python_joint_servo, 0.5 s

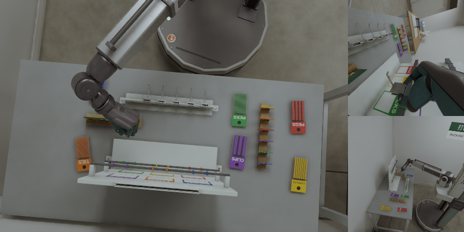R joints 21 86 193 51 -85 -145, 753 -107 949, 60 16 -78, -26 96 0, 7, tips 15 26 122, 16 63 122, 7 33 70, -8 28 64, -17 31 56. Torso joints 668. Base. Camera 757 50 2066, -9 -3 -99, -34 94 0
arm.servo_j([0.373, 1.493, 0.193, 0.897, -1.485, -2.522])
arm.gripper.move(0.007)
arm.move_thumb(0.015, 0.026, 0.122)
arm.move_index(0.016, 0.063, 0.122)
arm.move_middle(0.007, 0.033, 0.070)
arm.move_ring(-0.008, 0.028, 0.064)
arm.move_little(-0.017, 0.031, 0.056)
torso.move(0.668)
base.move(0.000, 0.000, 0.000)

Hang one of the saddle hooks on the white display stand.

arm.servo_j([0.288, 1.549, 0.260, 0.873, -1.461, -2.403])
arm.gripper.move(0.000)
arm.move_thumb(0.016, 0.041, 0.117)
arm.move_index(0.017, 0.049, 0.120)
arm.move_ring(-0.008, 0.028, 0.062)
arm.move_little(-0.016, 0.031, 0.058)
